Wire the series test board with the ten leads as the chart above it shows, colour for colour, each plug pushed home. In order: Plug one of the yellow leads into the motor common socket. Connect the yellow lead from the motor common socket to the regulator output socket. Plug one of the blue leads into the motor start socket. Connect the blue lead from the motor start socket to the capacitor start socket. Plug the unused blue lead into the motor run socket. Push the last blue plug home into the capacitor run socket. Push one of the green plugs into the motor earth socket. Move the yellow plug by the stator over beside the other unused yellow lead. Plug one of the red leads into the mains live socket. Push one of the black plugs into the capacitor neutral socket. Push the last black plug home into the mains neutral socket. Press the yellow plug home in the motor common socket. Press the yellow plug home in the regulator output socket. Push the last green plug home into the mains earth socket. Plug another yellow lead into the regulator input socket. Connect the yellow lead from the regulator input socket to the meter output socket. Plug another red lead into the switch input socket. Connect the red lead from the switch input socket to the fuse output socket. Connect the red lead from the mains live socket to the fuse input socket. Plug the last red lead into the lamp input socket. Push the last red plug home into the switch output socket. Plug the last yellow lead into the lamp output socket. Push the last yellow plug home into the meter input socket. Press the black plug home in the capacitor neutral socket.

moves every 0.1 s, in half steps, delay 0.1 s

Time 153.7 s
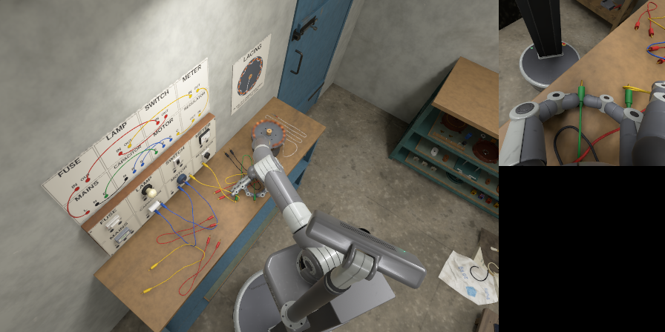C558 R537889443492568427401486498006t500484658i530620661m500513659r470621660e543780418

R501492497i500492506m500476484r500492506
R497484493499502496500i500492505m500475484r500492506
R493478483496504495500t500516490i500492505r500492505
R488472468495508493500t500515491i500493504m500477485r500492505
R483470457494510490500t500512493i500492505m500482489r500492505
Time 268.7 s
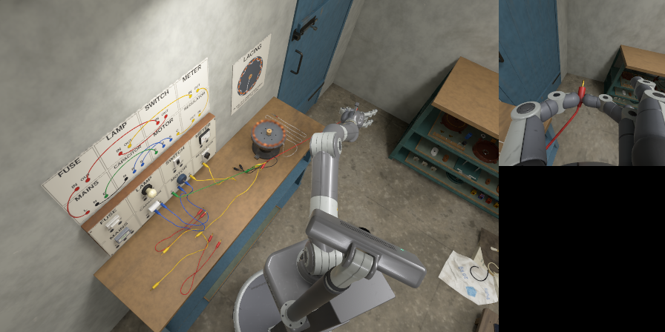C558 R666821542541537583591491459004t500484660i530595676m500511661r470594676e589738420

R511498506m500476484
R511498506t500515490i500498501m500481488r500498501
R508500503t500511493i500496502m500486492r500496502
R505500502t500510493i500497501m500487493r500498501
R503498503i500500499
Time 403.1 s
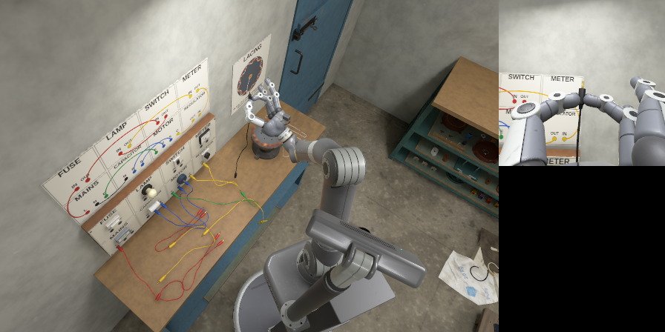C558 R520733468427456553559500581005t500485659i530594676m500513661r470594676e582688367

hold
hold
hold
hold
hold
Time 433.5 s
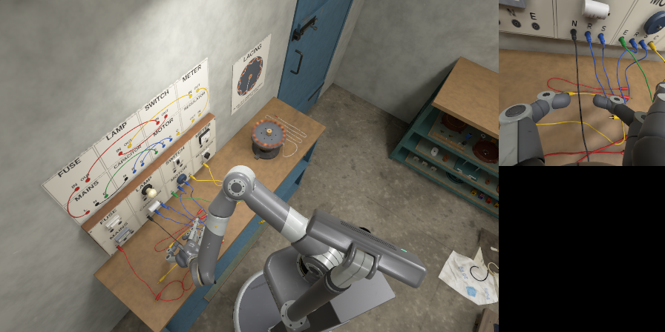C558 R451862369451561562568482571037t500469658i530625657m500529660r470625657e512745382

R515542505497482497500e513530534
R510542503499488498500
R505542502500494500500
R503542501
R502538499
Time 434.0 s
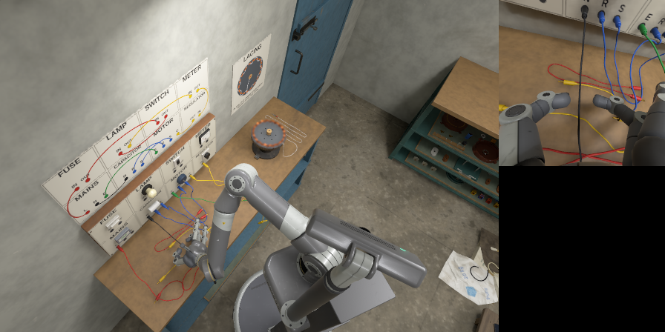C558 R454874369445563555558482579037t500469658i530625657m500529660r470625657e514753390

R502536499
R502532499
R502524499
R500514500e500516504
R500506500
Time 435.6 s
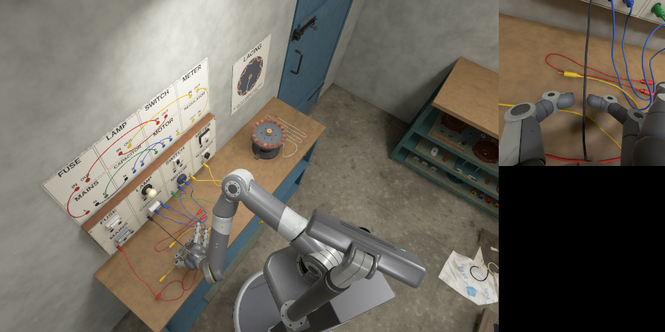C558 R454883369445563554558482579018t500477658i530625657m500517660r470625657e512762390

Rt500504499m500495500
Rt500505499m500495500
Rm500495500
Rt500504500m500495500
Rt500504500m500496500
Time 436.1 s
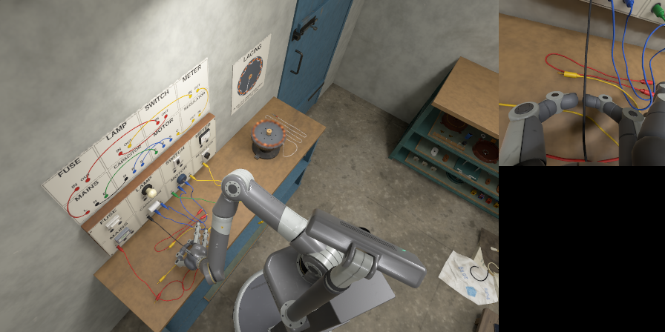C558 R454883369445563554558482579005t500482658i530625657m500510660r470625657e512762390

Rt500505500
Rt500505500
Rt500505500
Rt500500499m500499499
Rt500502498i500496503m500496498r500498502
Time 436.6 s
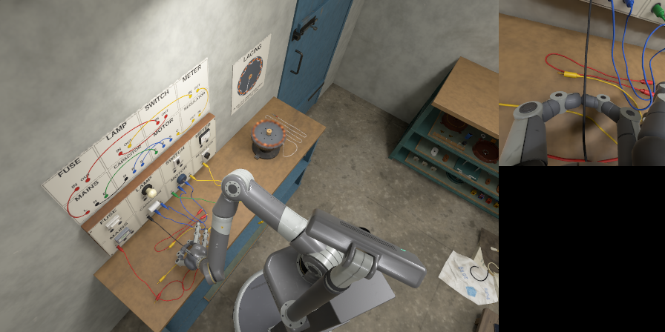C558 R454883369445563554558482579000t500487658i530625657m500508661r470625657e512762390

Ri500493506r500495504
Rt500502499i500493506r500494505
Ri500493506r500495504e493488488
Ri500493505r500494505e483470468
Ri500496503r500494505e477460453
Ri500497502e474458444
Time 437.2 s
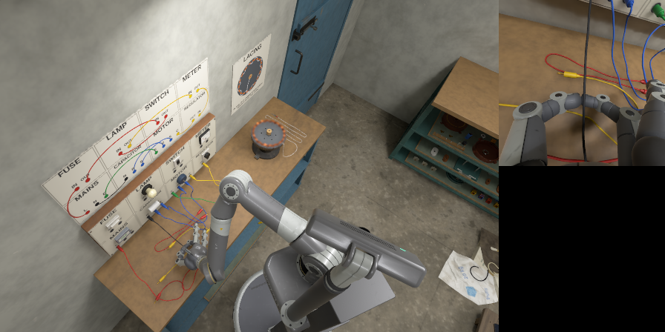C558 R454883369444563554558483580000t500487658i530614666m500507660r470617664e510759387

R502500499499500498500i500497502r500499500e475460441
Rr500502498e479464440
Rr500501499e480468437
Rt500501499r500497502e481470436
Re483474436
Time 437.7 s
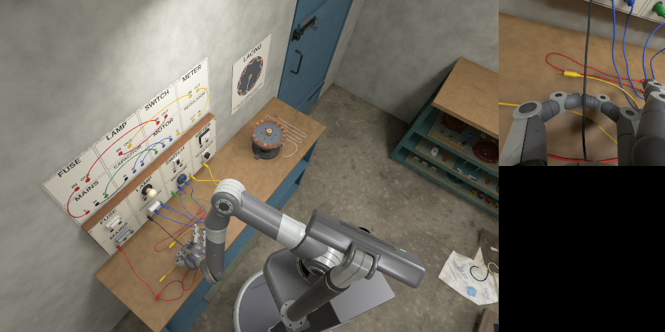C558 R454883369444563554558483580000t500487658i530611668m500507660r470615665e504749370

Re486476437
Rm500498498r500498501e487482439
Re488482436
Rt500501499e490486435
Re492488435
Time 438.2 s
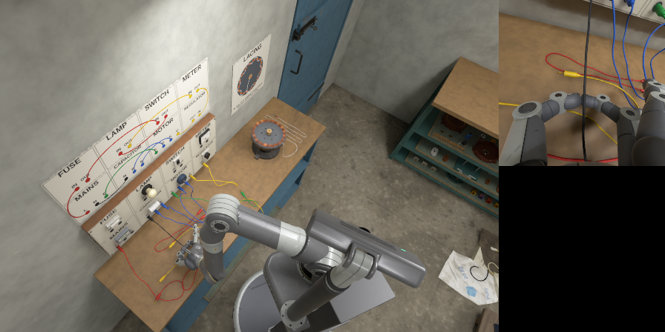C558 R454883369444563554558483580000t500487658i530611668m500507660r470610668e500743353

Re493490434
Re496492435
Rm500498499e497498449
R500498500
hold
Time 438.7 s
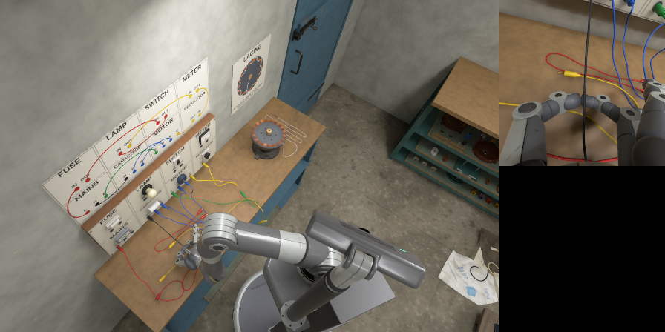C558 R454883369445563554558483580000t500487657i530611668m500507660r470610668e498741337

hold
hold
R502494499
R504486499499500503500
R507472497497500503500
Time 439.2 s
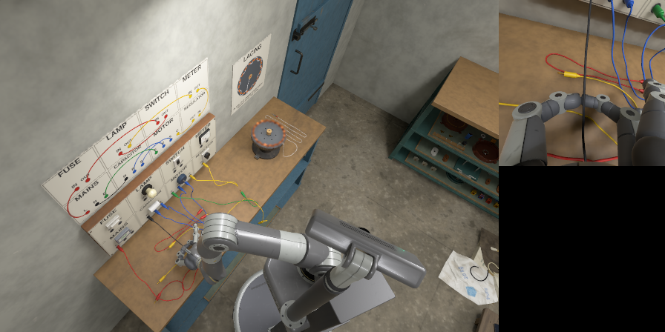C558 R454882369445563554558483580000t500487657i530611668m500507660r470610668e499740336

R509462496495500504500
R510456494495500504500m500497499
R510452494495500504500t500506496i500501499m500489494r500501499
R510448494495500504500t500512493i500498501m500480487r500498501
R510448494495500504500t500514491i500494504m500478484r500493504
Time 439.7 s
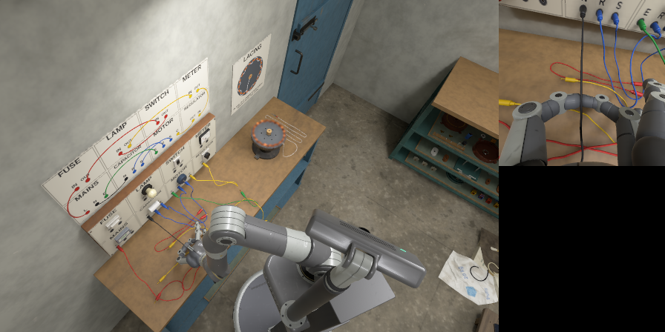C558 R457871367442564551558489580000t500488657i530611668m500505659r470610668e504730338

R511448496t500515491i500492505m500478484
R513448495496500501500i500492505r500493504
R512444493495500504500i500493504r500493504
R509444496i500495503r500493504
R510446498497500503500i500496502r500494503
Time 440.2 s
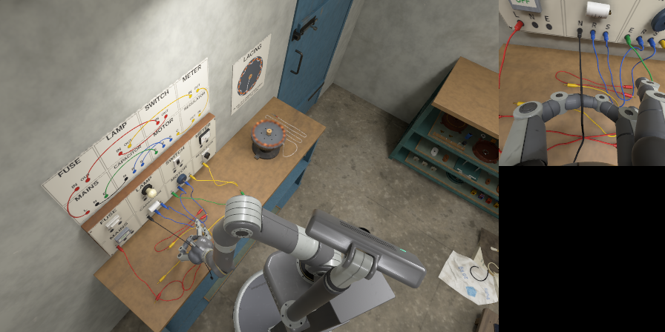C558 R459856366440564548559494581000t500489657i530601674m500505659r470600673e514715339

R508446499497500503500r500496502
R508448503497500503500
R507450506499498503500i500498500
R504452511499496503500
R506454515499496503500i500498501r500499500
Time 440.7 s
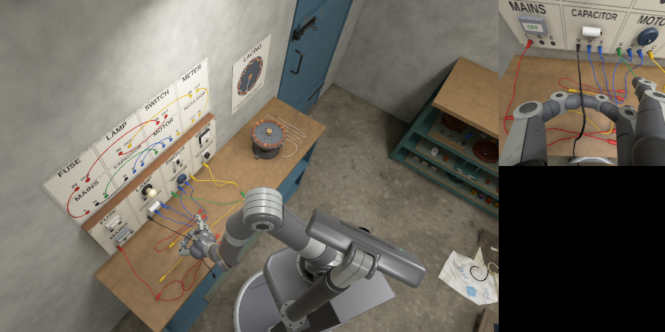C558 R461841367438563546558497582000t500489657i530596676m500505659r470595676e527703339

R504454516499496503500
R504454516501494502500
R504454516501494502500
R504454516499496503500
R505456513499496503500
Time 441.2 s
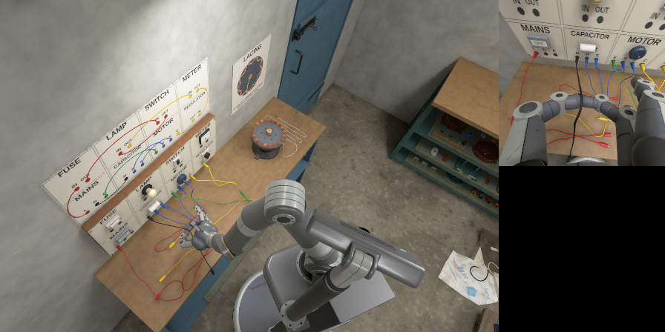C558 R462829371435562543554499584000t500489657i530595677m500505659r470594676e541694341

R504462511499496503500
R504472509
R502482506501498502500
hold
R500496500
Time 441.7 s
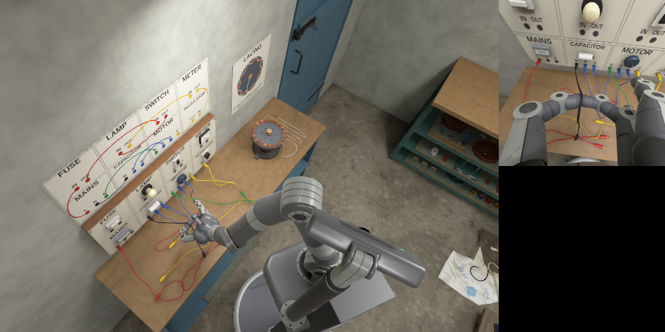C558 R462821374432561541552500586000t500489657i530595677m500505659r470594676e551689341

hold
hold
hold
R501494504500498500500
R502488510501496502500
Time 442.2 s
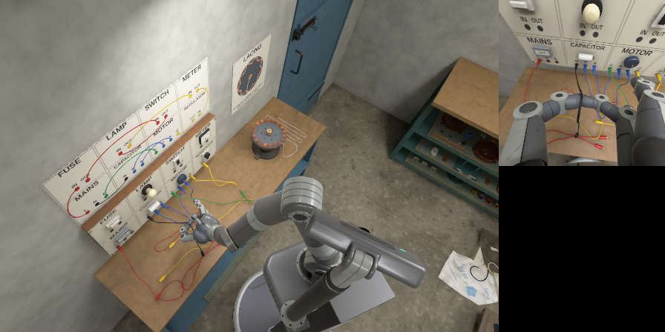C558 R462821374432561541551500586000t500489657i530595677m500505659r470594676e551689341

R504478520501494502500
R504470526501490502500
R504466533501486504500
R508466538501486504500
R514474546501484504500
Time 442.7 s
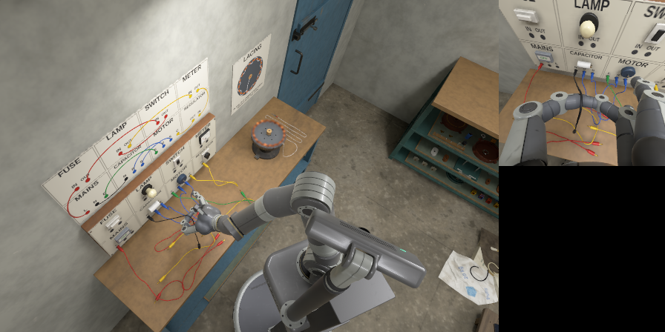C558 R462814381427559535543500590000t500489657i530595677m500505659r470594676e558687343

R520482550501482504500
R523492553501482504500
R526498554500480504500
R529504553500478504500m500477484
R536510553500478504500e499512546
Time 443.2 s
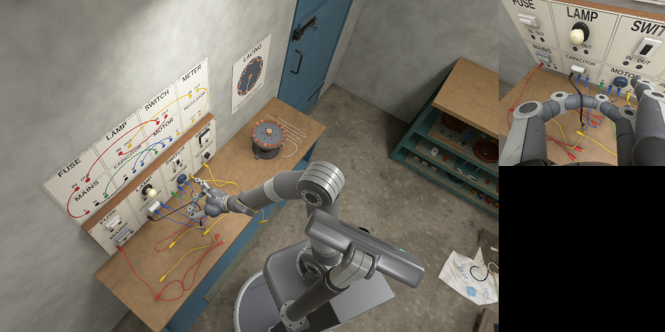C558 R467812395421557522527500596000t500489657i530595677m500505659r470594676e564687352

R541516550500478504500e494516552
R542520546500478504500t500515490m500477483e498520561
R544524547500478504500t500516490m500476482
R544524547500478504500
R544524541500482504500
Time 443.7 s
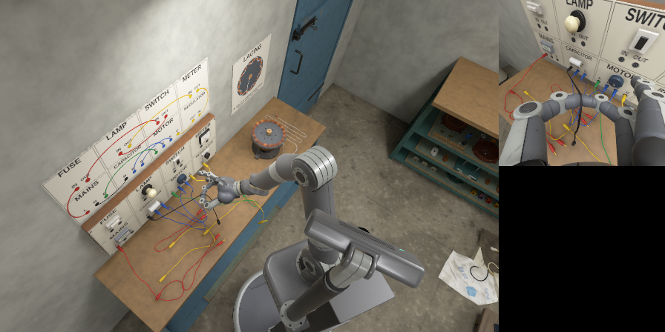C558 R476818407416554505506500600000t500488658i530595677m500505661r470594676e562692367

R545524534499484503500t500517489
R544526526501486502500m500475481
R540528521501488502500
R536530514498490501500
R534530510498490501500
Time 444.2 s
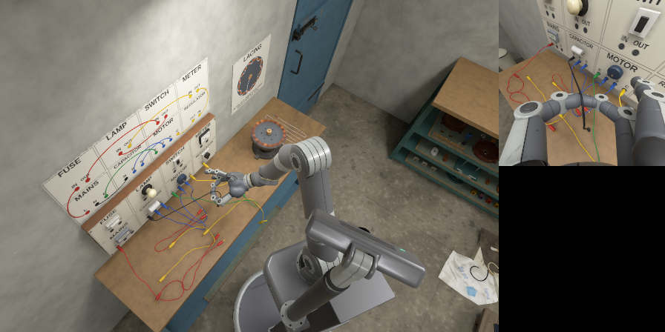C558 R485826414415553493492500600000t500489658i530595677m500505661r470594676e562699381

R532532509500490500500
R530532512500490500500
R530532512500490500500
R532532509500490500500
R529530508500490500500
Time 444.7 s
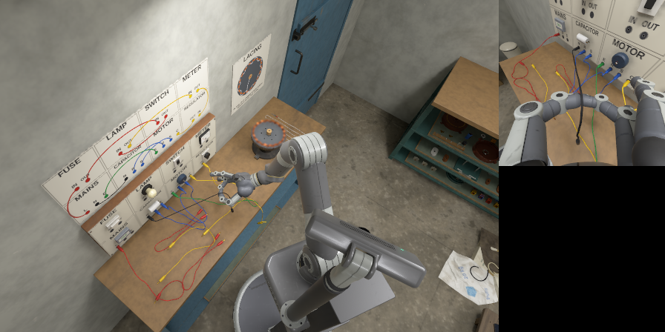C558 R494835416416553485482500598000t500489658i530595677m500505661r470594676e563706391

R527526509500492500500e494524524
R520520507500494500500e496518517
R512512504
hold
hold
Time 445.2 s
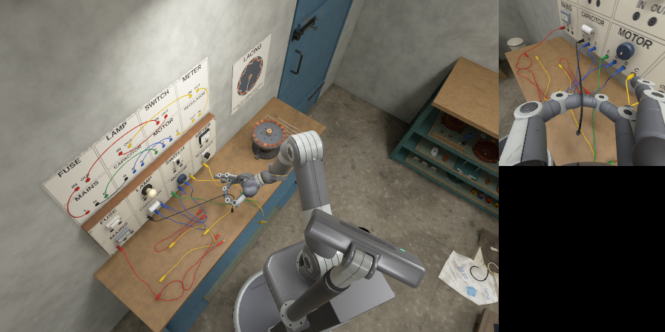C558 R499841418417553480477500597000t500489658i530595677m500505661r470594676e562712398

R502500499
hold
hold
hold
hold
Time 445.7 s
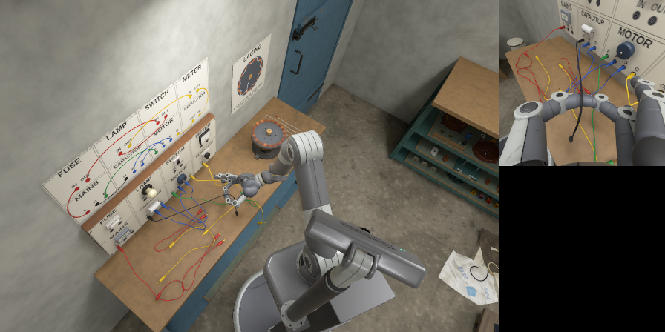C558 R499841418417553480477500597000t500489658i530595677m500505661r470594676e562712398

hold
hold
hold
hold
hold
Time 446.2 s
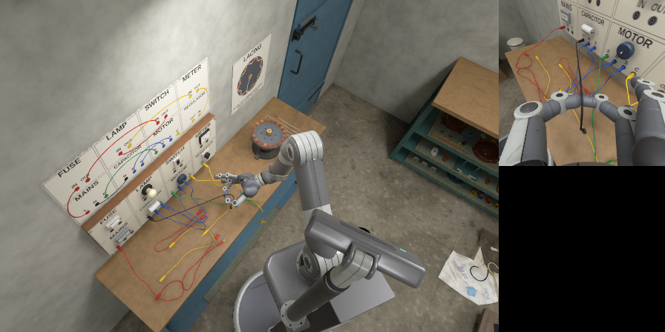C558 R499841418417553480477500597000t500489658i530595677m500505661r470594676e562712398

hold
hold
hold
hold
hold
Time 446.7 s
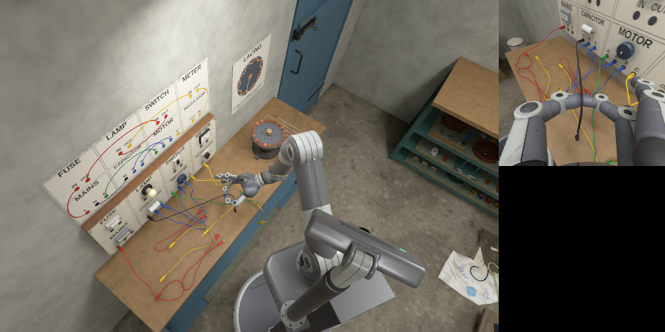C558 R499841418417553480477500597000t500489658i530595677m500505661r470594676e562712398

hold
hold
hold
hold
hold
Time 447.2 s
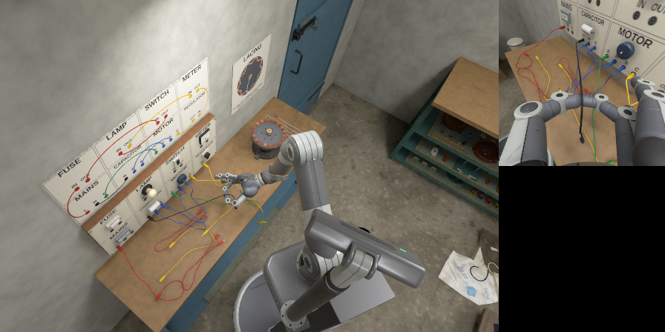C558 R499841418417553480477500597000t500489658i530595677m500505661r470594676e562712398

hold
hold
hold
hold
hold
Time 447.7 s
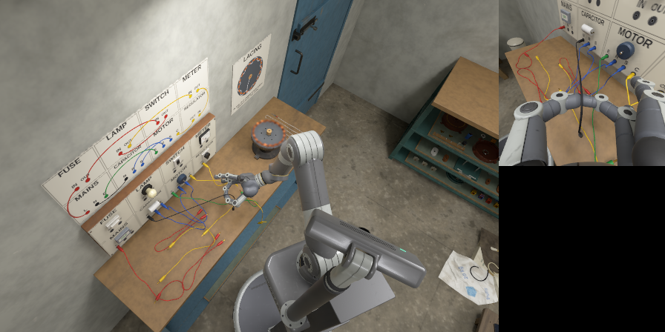C558 R499841418417553480477500597000t500489658i530595677m500505661r470594676e562712398

hold
hold
R503504501500498500500
R506508500
R513516499503496501500
R519522499504494500500
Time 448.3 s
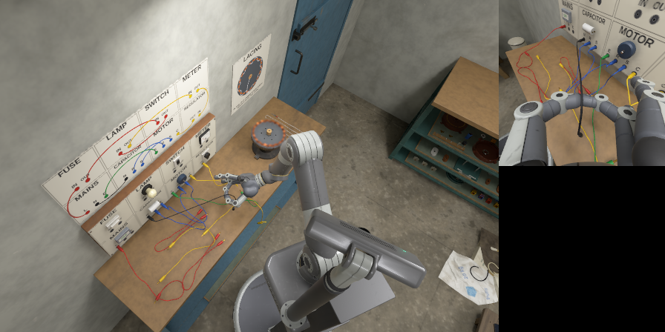C558 R499842418418553480476500597000t500489658i530595677m500505661r470594676e562713399

R522528500504494500500
R522530500505494502500
R523530499505494502500
R523530498504494500500
R517530495504494500500
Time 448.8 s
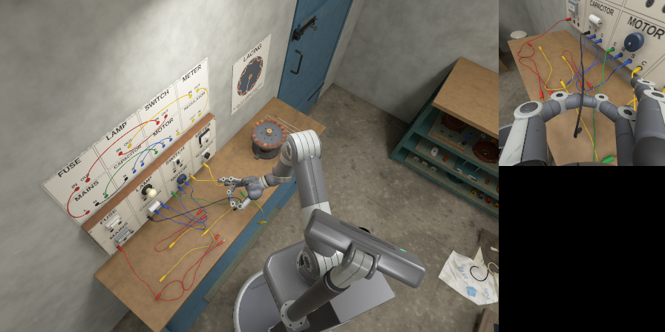C558 R505850418418553477470495595000t500489658i530595677m500505661r470594676e563719404

R512530493505494502500
R508532488507494502500
R503530486507494502500
R497528482507496502500
R493528477506496500500
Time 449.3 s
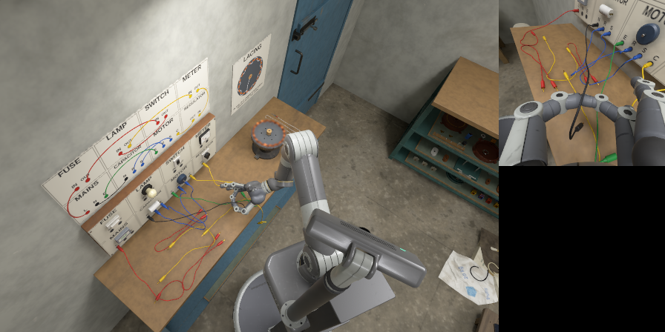C558 R508858415419553475465489593000t500489658i530595677m500505661r470594676e563726409

R489528472506498500500e478518504
R483528468
R481528467504500499500
R481526469505500496500
R481524467503502497500
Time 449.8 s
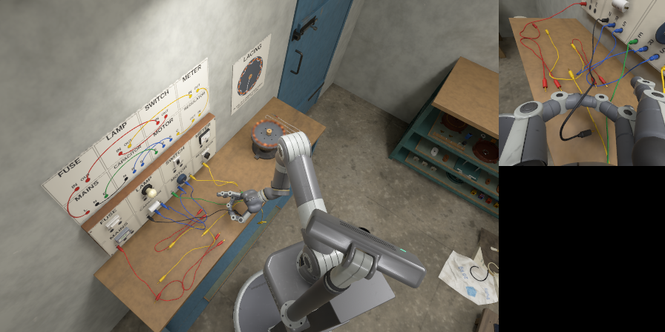C558 R505866408419554477463484592000t500489658i530595677m500505661r470594676e558731411

R479522468
R480520471501504497500
R481518473503504497500
R480518471501504497500
R480518471501504497500
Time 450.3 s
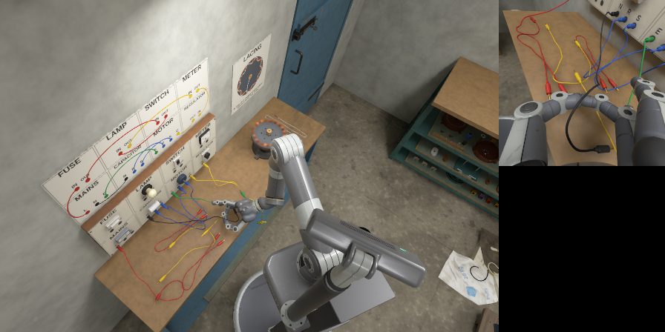C558 R499872399420556480465483592000t500489658i530595677m500505661r470594676e552735411

R482516475501504497500e476512494
R485514478501504497500
R489510483
R494506490500502500500
R497502497
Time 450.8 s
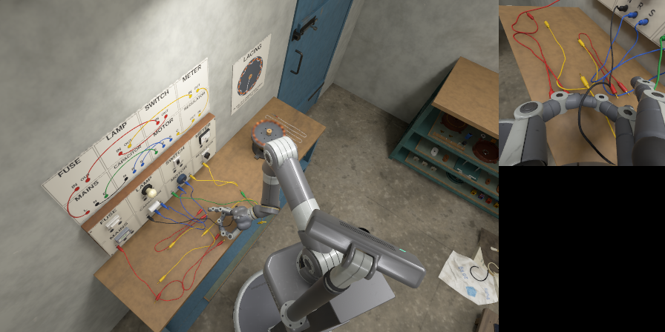C558 R494877392420558483467483593000t500489658i530595677m500505661r470594676e547738410

hold
R499500498
hold
R500500500
hold
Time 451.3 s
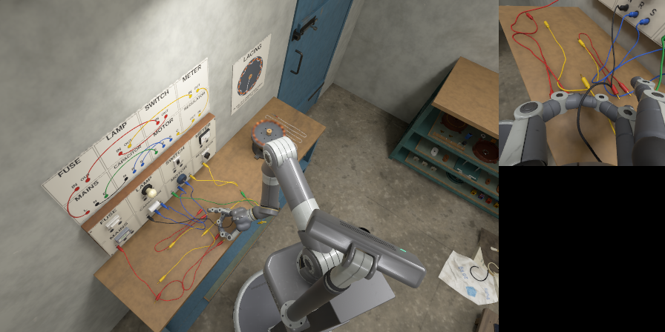C558 R494877392420558483468483593000t500489658i530595677m500505661r470594676e547739410

hold
hold
hold
hold
Rt500515490i500500499m500476482r500501500
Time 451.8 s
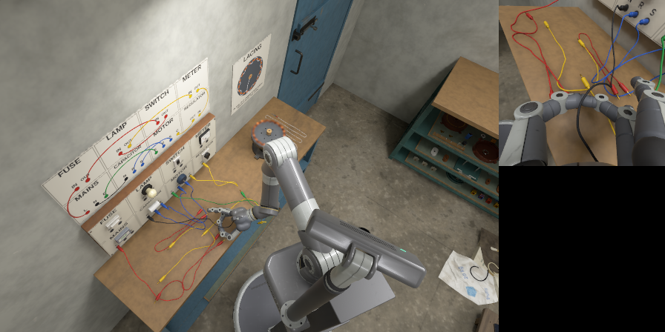C558 R494877392420558483468483593000t500489658i530595677m500505661r470594676e547739410

Rt500507494i500509495m500487489r500509496
Rt500493499i500522487m500507497r500520489
Rt500484500i500522487m500520499r500527482
Rt500484501i500516489m500520501r500519487
Ri500512491m500515502r500512491
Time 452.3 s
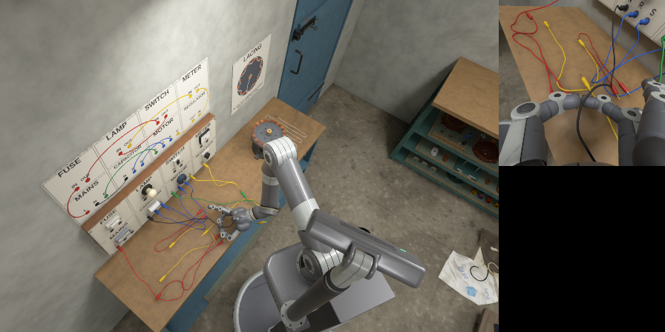C558 R494877392420558483468483593005t500483657i530613666m500512658r470613666e547739410

hold
hold
hold
hold
hold
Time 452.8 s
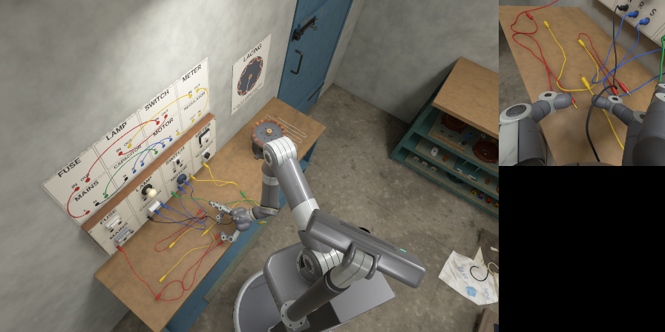C558 R494877392420558483468483593032t500471658i530625657m500526660r470624658e547739410

hold
hold
hold
hold
R500496500
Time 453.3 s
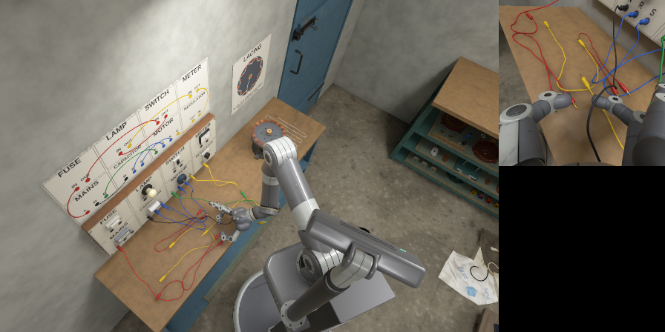C558 R494877392420558483468483593032t500471658i530625657m500526660r470624658e547739410

R500492500
R500488500
R500482500
R499472503501504497500
R498462505500506496500
